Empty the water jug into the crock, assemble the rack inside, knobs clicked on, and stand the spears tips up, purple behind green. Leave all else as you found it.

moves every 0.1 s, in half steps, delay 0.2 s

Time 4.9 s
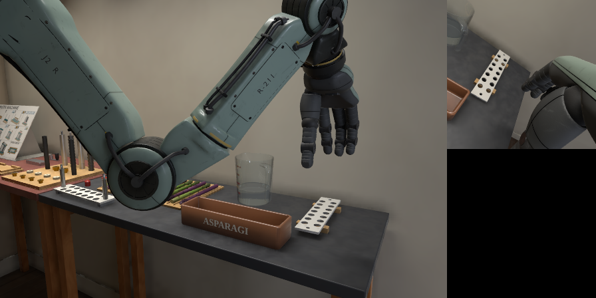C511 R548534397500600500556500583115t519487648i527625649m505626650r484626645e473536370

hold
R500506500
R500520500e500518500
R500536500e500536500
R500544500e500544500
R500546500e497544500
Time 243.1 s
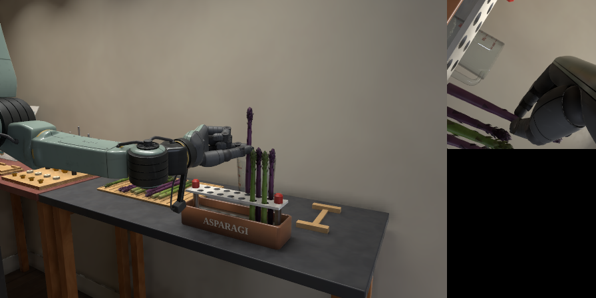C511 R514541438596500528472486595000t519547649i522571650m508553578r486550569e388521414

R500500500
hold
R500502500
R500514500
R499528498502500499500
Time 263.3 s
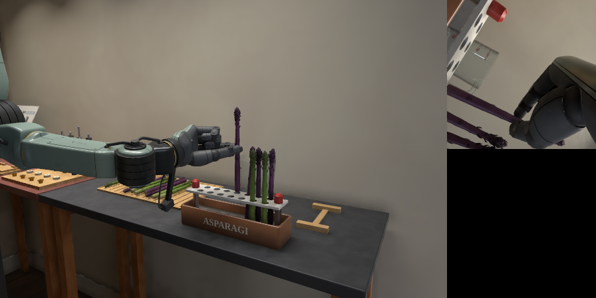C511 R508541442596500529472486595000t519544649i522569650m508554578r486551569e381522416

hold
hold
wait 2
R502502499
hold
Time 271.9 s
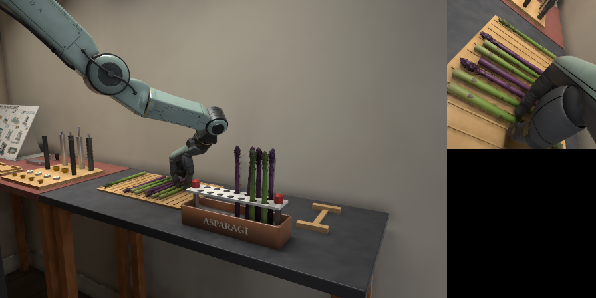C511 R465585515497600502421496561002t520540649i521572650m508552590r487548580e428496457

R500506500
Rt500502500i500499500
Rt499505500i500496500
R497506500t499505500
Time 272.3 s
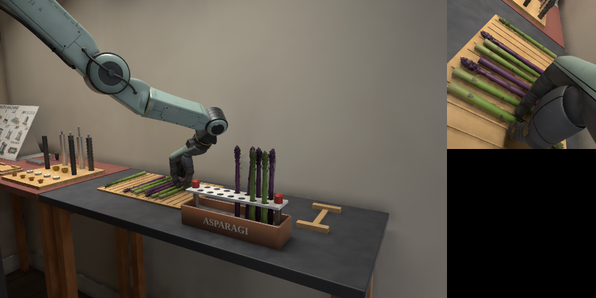C511 R466586515497600502421496561001t520542649i521571650m508552590r487548580e428495457

Rt499506500i500501500
hold
Rt500505498i501495499m500500499r500500499
Rt500507497i501491498m500500496r500500496
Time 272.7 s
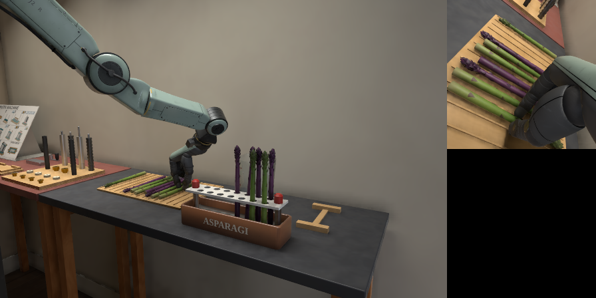C511 R466585515497600502421497561000t520545650i521572650m508552589r487548580e428495457

R496504501
R499498498m500500496r500500496
R500494497m500500496r500500497
R505490496m500500496r500500497
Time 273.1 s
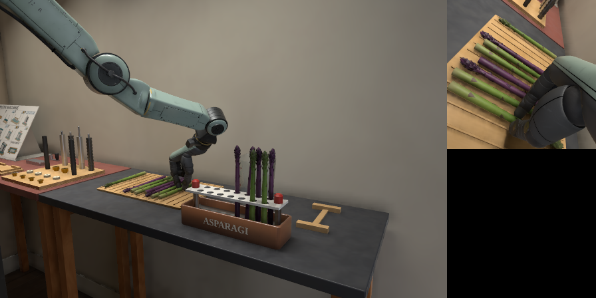C511 R465585515497600502421496561000t519544649i522569650m508553585r487549576e428496456

R511490494m500500496r500501497
R516498491
R512510493m500500497r500501497
R506516498t501505498i501495498
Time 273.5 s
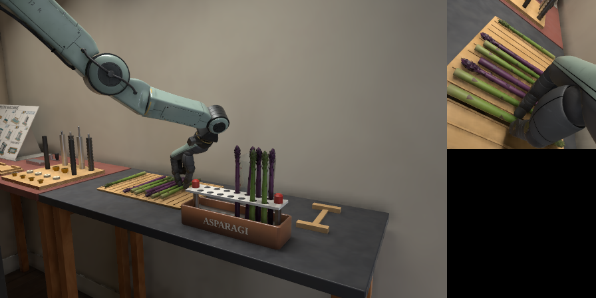C511 R467584513497600502421496561000t519545649i522569650m508553580r487549572e429495456

R503510500t500502499i500498499m500501500r500500501
R499508498t500499500i500500501m500500502
Ri500501500
Rt500499501
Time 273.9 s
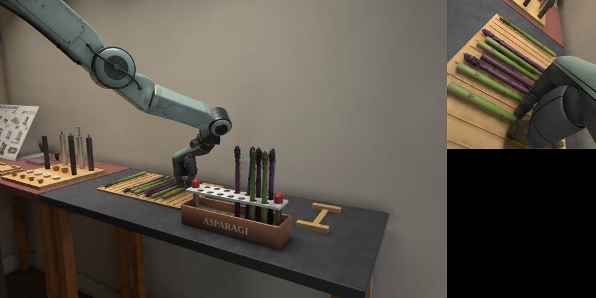C511 R468585513497600503421496561000t519544648i521570651m508553580r487550572e432492457

Rt500499500i500500499
R497506500t500498500
Rt500501500i500498500m500500509r500499508
Rt501505499i501495499m500500507r500499506
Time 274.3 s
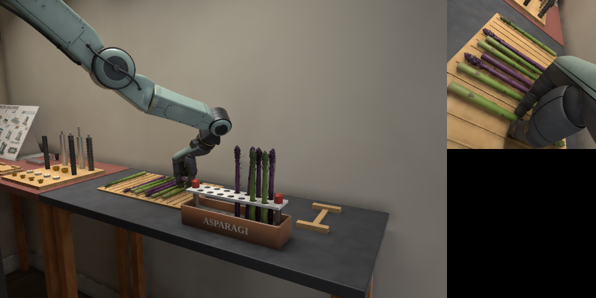C511 R468586513497600502421496561000t520544648i521572650m508553581r487550572e432492457

Rt501506499i501493498m500500501r500500501
Rr500500496
Rm500500496
Rm500500496r500500497
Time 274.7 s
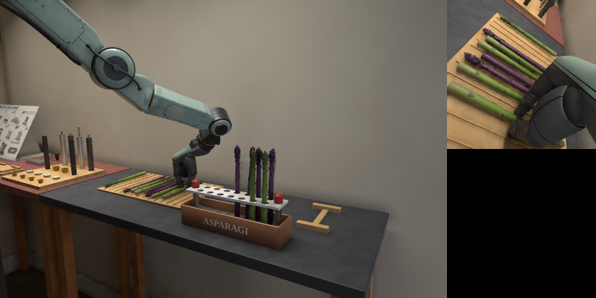C511 R469586513497600502421496561000t520545649i522571650m508553585r487549575e431492457

Rm500500496r500501497
hold
R497500500m500500497r500501497
R497494500
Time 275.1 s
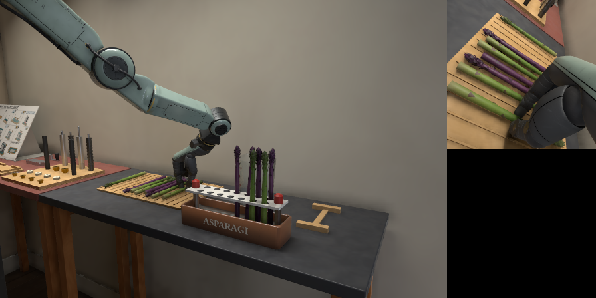C511 R469586513497600502421496561000t520545649i522571650m508553581r487550572e431492457

R497486500t501507498m500501498r500501498
R500478500
R500474500
R500474500
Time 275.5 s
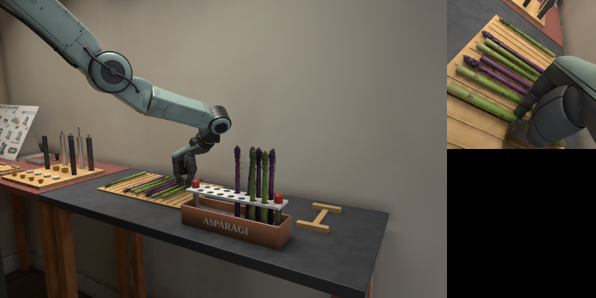C511 R468583513497600502421496561000t520545649i522571650m508554578r487551569e429495456

R499484498
hold
hold
R503490498502502499500
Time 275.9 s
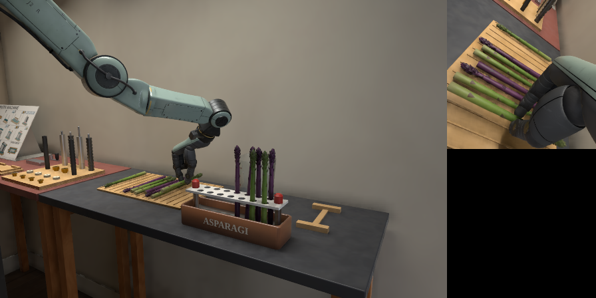C511 R468579513497600502421496561000t520545649i521571650m508554578r487551569e427497455

R505478494506502495500
R506470485510504490500
R508466477513506488500
R509462468515508486500
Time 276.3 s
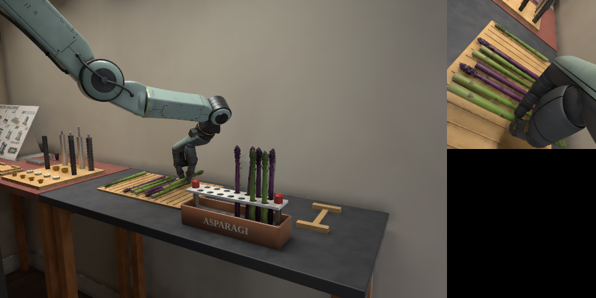C511 R470575512501600507422497563000t520545649i521571650m508554578r487551569e423502451

R512458463515510484500
R513456458517510482500
R516450448520510480500
R520446437520512477500
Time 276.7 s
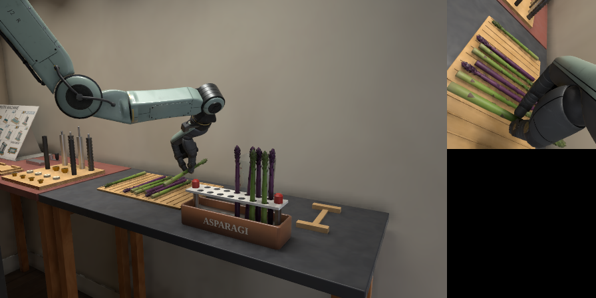C511 R473566504514597518426498568000t520545649i521571650m508554578r487551569e413511440

R522444429522514476500
R521442424524514475500
R523442420522514473500
R523444418520514473500
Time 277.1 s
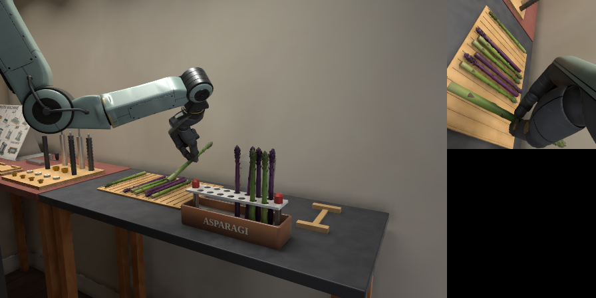C511 R478553490534589532433498574000t520545649i521571650m508554578r487551569e402517429

R522448416520514473500
R524450415520516473500
R527454415520516473500
R527462415518516471500
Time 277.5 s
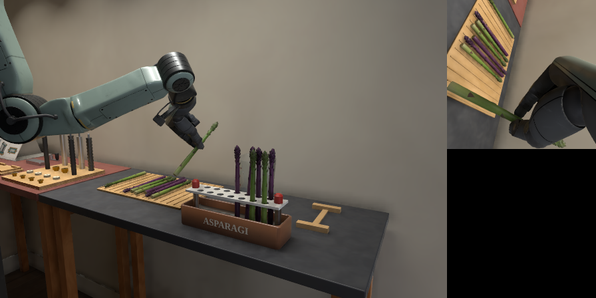C511 R484540472554574540442499581000t520545649i521571650m508554578r487551569e392520421

R529470416520516470500
R532478419520516470500
R533488420517516470500
R537494422517516470500
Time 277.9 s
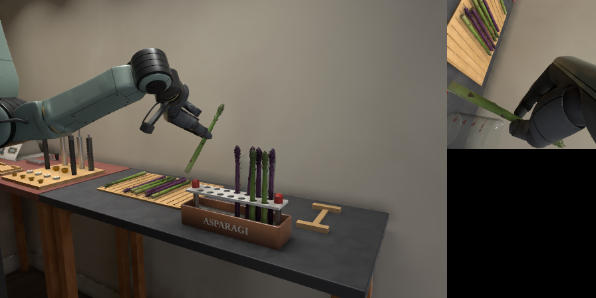C511 R491532454573554543451497587000t520545649i521571650m508554578r487551569e385522417

R539502428517516470500
R538508434517518470500
R540516447517518470500
R542524459516516471500
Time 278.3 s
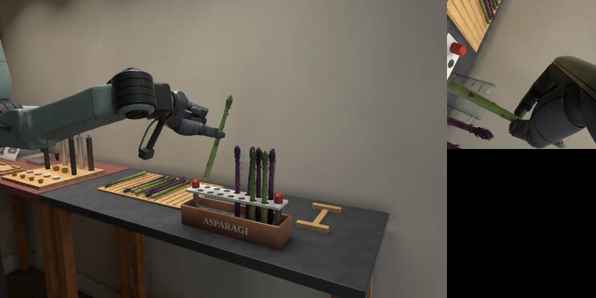C511 R500531438587530539460495592000t520545649i521571650m508554578r487551569e383522415

R538530474515514474500
R532534486513514478500
R522530493510512483500
R513524498506508488500
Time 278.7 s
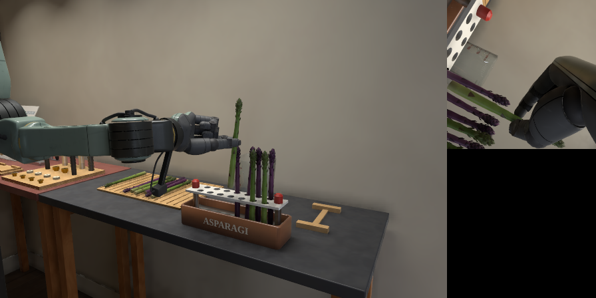C511 R508536431594507532469491595000t520545649i521571650m508554578r487551569e384522414

R506514501504504495500
R501504502502502499500
hold
hold
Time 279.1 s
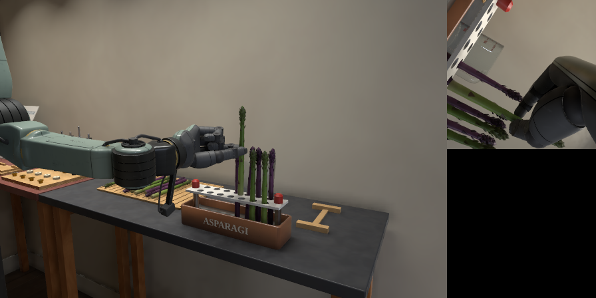C511 R510539431596501528472489595000t520545649i521571650m508554578r487551569e385522414

R503502500
R504504499
R504506499
R502510499
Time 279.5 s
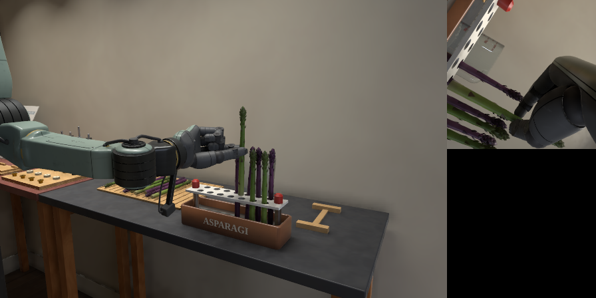C511 R511539431596501528472489595000t520545649i521571650m508554578r487551569e385522413

R500512500
R500514500
hold
hold
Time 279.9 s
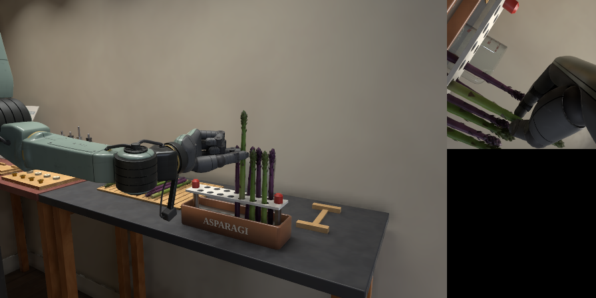C511 R511542431596501528472489595000t520545649i521571650m508554578r487551569e386521413

hold
R498514501
R498530501499500498500
R497544500
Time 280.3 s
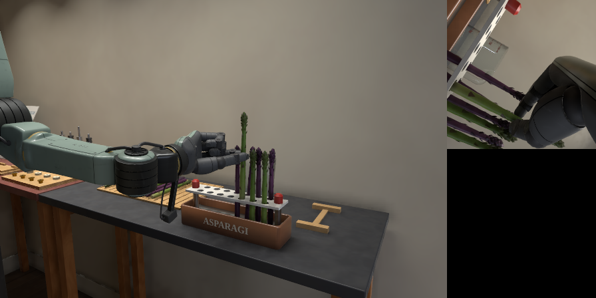C511 R511543431596501528472489595000t520545649i521571650m508554578r487551569e387521413

R497554500499500498500
R498554501
R498548501
R498540501
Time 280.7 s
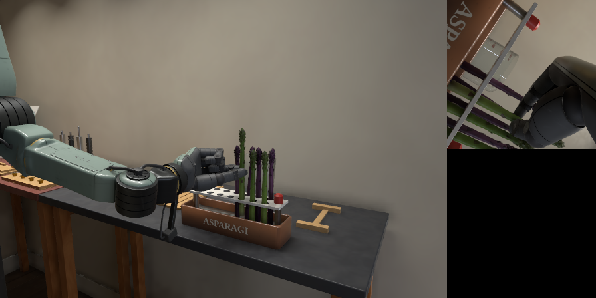C511 R511554431596500528472490595000t520545649i521571650m508554578r487551569e390521412

R500532500
R500524500
R500518500
R500510500
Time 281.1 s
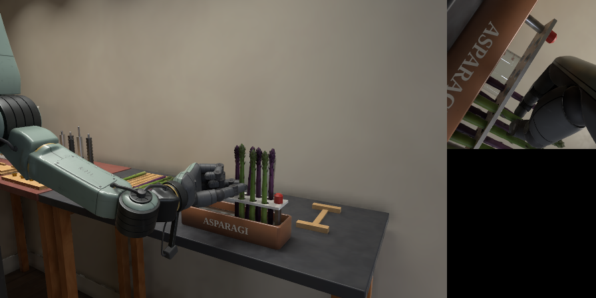C511 R510561431596500528472490595000t520545649i521571650m508554578r487551569e393520411

hold
hold
hold
R500500500499500498500t500505499i500496499
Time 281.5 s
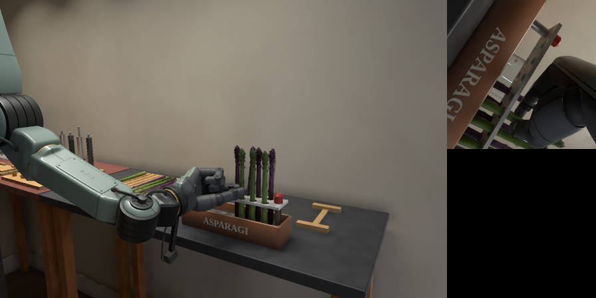C511 R510563431596500528472490595000t520545649i521571650m508554578r487551569e394519410

Rt500502500i500499500
Rt500499500i500501500
hold
Rt500499500
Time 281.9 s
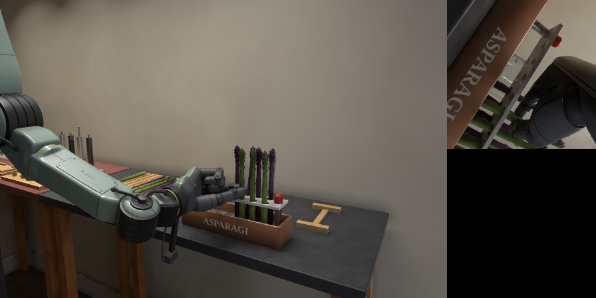C511 R510563431596499528472491595000t520544649i521572651m508554578r487551569e394519410

Rt500499500i500501500
Rt500497500i499503500
Rt500493500i499505500m500500502r500499503
Rt500494500i499503500r500499506
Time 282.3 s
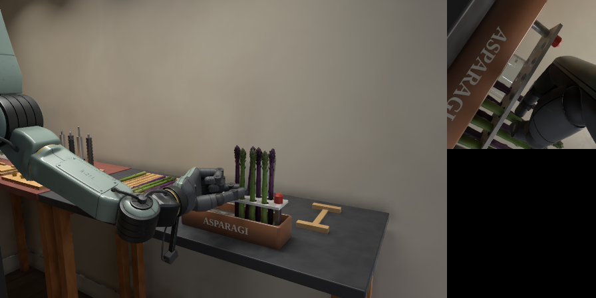C511 R510563431596499528472491595002t519543649i521573650m508554578r487551569e394519410

Ri500501500m500497506r500499507
Rm500499505r500499506
Rm500500503r500499504
R496500498m500500503r500499503
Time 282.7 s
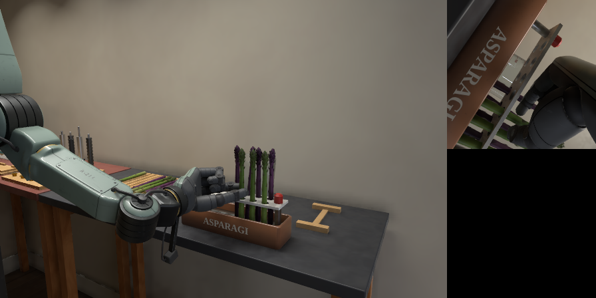C511 R510563431596499528472491595008t519537649i521576650m508552584r487549577e394519410

R482500493m500500503
R466500491t500502500i500497500m499500505
R456496491500498503500t500503499i500497499
R455490496498496507500t501507498i501493498m500500499r500501498
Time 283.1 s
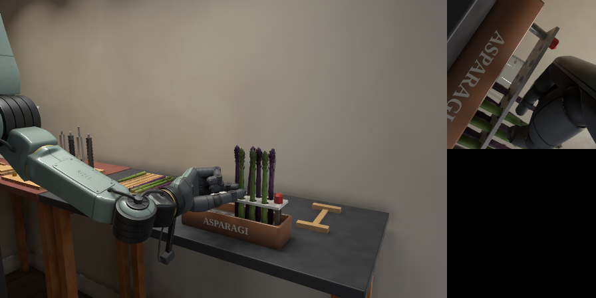C511 R507563430596500529472491595007t519537649i521575650m508552587r487548579e390520411

R462482516492492513500t500499500i500499500m500500501r500500501
R470474537490486520500t500502500i500498500m500501500r500500499
R478470561486484525500t500503499i500497499m500500497r500500497
R481472579485482526500i501495499
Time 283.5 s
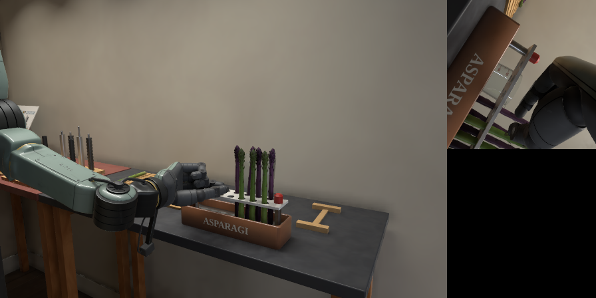C511 R498560433593511534466493594003t520540648i521572650m508552589r487548579e381522415

R486480588485482526500t500498501i500503501m500500502r500500502
R487490592484480529500t500500501i500501500m500500502r500500502
R485498594484480529500t500503500i500498500m500500498r500501498
R483506590483482528500t499499501i499502501m500500501r500500501
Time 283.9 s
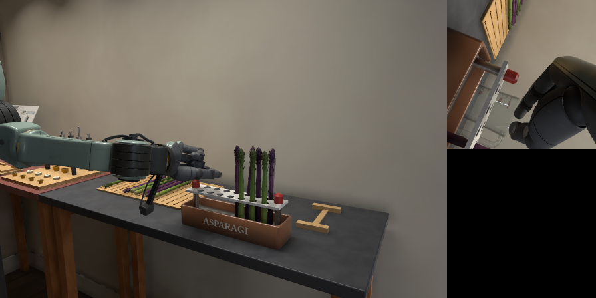C511 R494556452583535543456496590001t520541648i522570649m508552588r487549578e378523418

R480512587482482526500t499497501
R476514585480482527500
R473516580482482529500i500501500r500500501
R470516577482484529500
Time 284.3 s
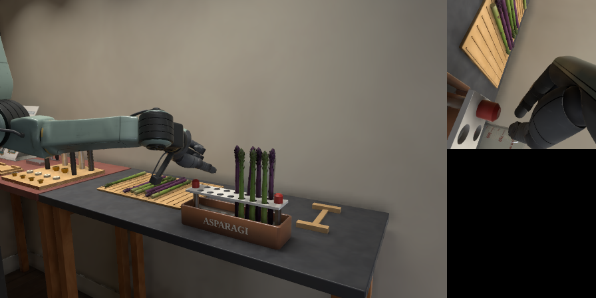C511 R489560472568557546445498584002t519541649i521572650m508552589r487549579e383522420

R467516572479484528500
R467514570478484527500
R463514568479486528500
R461514564479486528500
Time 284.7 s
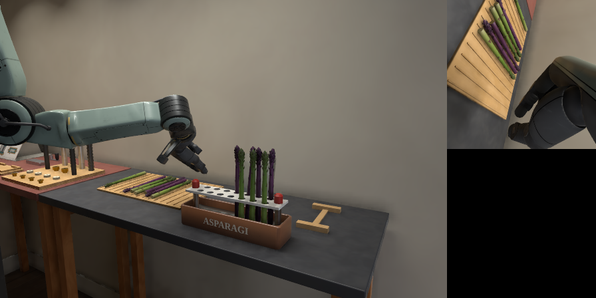C511 R481564488549577541436499577003t519540649i521572650m508552589r487549579e392520425

R461514562478486527500
R460514560476486525500
R458514557476488525500
R458516551476488525500
